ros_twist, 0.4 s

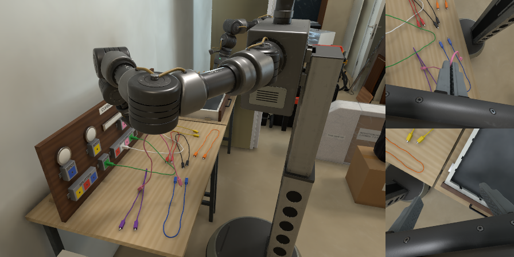R 399 -413 1102, 17 19 -97, 77 -64 1, 101. L 387 372 1152, -18 -51 -84, -95 32 0, 3. Base. Camera -36 1006 1572, 34 -80 -49, -92 -39 0

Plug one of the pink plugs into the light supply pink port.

right_twist: {linear: {x: 0.000, y: 0.000, z: 0.000}, angular: {x: 0.00, y: 0.00, z: 0.00}}
right_gripper: {position: 0.101}
left_twist: {linear: {x: 0.003, y: -0.011, z: 0.174}, angular: {x: -0.07, y: 0.03, z: -0.44}}
left_gripper: {position: 0.000}
cmd_vel: {linear: {x: 0.000, y: 0.000}, angular: {z: 0.000}}
